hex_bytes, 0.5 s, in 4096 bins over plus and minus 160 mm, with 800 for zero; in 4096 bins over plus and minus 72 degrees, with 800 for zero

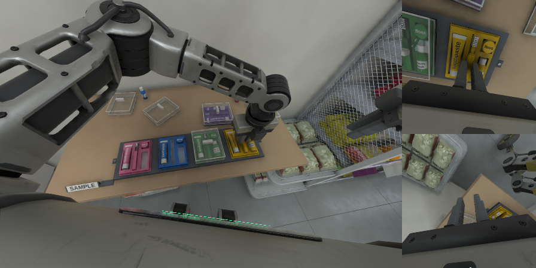R 413 294 207, -15 98 9, -53 0 -85, 21. L 148 398 242, -1 100 7, 99 0 16, 10. Base. Head 7 56. Camera 431, 0 83 55, 100 0 0

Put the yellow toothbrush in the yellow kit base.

800800800800800800CE37FD7FF84C8007A5801EEA800800800800800
